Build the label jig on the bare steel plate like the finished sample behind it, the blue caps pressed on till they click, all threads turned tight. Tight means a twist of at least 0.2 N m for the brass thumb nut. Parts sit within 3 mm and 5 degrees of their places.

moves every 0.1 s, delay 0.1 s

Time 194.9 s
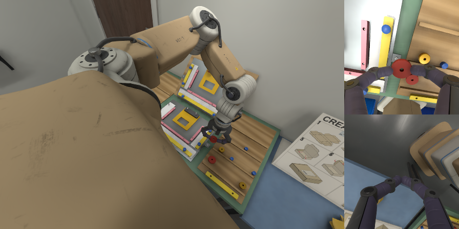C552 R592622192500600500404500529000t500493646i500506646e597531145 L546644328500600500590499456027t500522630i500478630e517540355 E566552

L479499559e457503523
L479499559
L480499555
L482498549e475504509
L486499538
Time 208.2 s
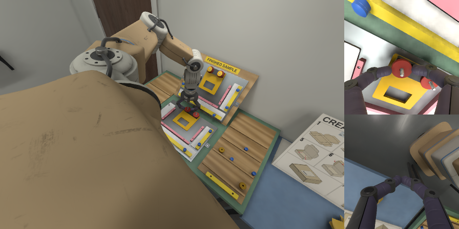C552 R592623192500600500404500529000t500493646i500506646e598531144 L522652378500600500598500480033t500526630i500476630e480546369 E566552

L500491499i500496500
L500484498500499500500t500501500
L499475495500494500500
L500469490500488500500e494486502
L501466485500479500500e495485502
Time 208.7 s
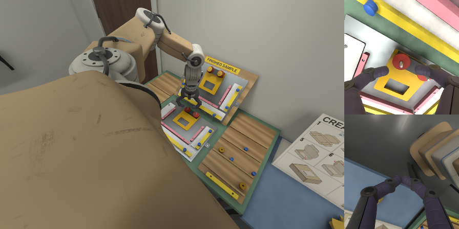C552 R592623192500600500404500529000t500493646i500506646e598531144 L522643376501600500599499489042t500530630i500471630e477542370 E566552

L501468480500471500500
L502474474499466500500
L502483469499465501500
L503491466499465501500
L503496464500465501500
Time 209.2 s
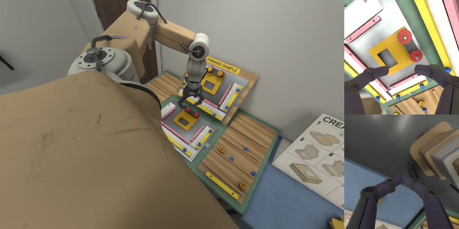C552 R593622192500600500404500529000t500493646i500506646e598530145 L523632365500600500592500538042t500530630i500471630e475538370 E566552

L503498466500469500500
L502499468499474500500
L501499475499483500500
L500499482499490500500
L500498490500495500500
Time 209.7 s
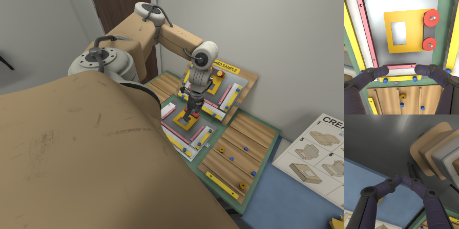C552 R592622192500600500404500529000t500493646i500506646e598530145 L524632350500600500567500574042t500530630i500471630e480540370 E566552

hold
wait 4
L499499500
hold
hold
hold
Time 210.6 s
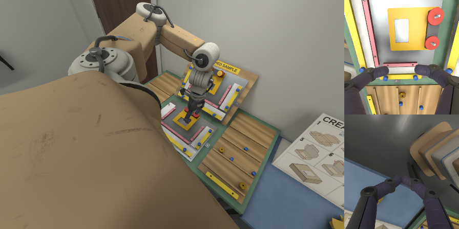C552 R592622192500600500404500529000t500493646i500506646e598530145 L524632348500600500565500576042t500530630i500471630e481540370 E566552

Lt500502502i500498502
Lt500510510i500489510
Lt500526516i500472516
Lt500534514i500466514
Lt500529507i500471508
Lt500519500i500483501
Lt500511498i500490499
